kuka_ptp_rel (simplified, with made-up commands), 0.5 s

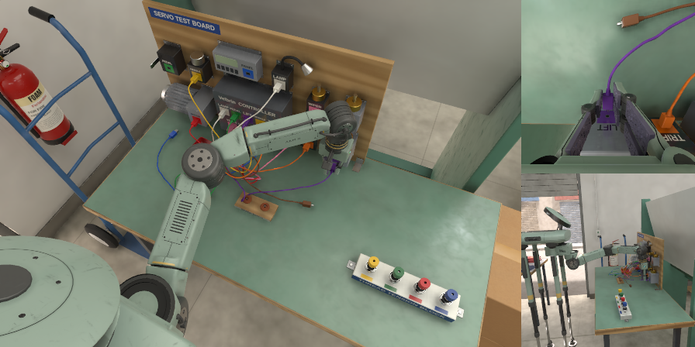R joints -18 103 91 69 -99 -91 -51, 844 -178 86, 8 0 -100, -1 100 0, 17. Torso joints 598. Base. Camera 199 -319 1008, 48 30 -83, 45 -89 -6

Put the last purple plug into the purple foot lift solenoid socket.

PTP_REL {A1 2.97, A2 -0.83, A3 0.26, A4 -6.70, A5 0.91, A6 -0.63, A7 3.74}
GRIP(0.0)
